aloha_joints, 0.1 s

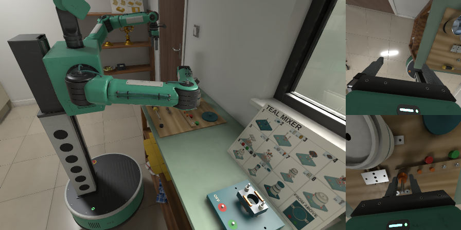R joints 87 23 -95 94 87 -84 70, 592 -50 74, 0 0 -100, 1 -100 0, 33. L joints 133 65 -119 94 108 -99 27, 553 459 313, 0 0 -100, 0 -100 0, 110. Torso joints 601. Base. Camera 183 -943 647, 30 77 -57, 94 -35 3
[2.319, 1.128, -2.083, 1.649, 1.883, -1.723, 0.464, 1.00, 1.525, 0.409, -1.655, 1.634, 1.513, -1.472, 1.223, 0.30, 0.601, 0.000, 0.000, 0.000]

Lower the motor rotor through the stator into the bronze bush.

[2.318, 1.129, -2.083, 1.650, 1.883, -1.722, 0.465, 1.00, 1.524, 0.410, -1.655, 1.635, 1.513, -1.473, 1.224, 0.13, 0.601, 0.000, 0.000, 0.000]
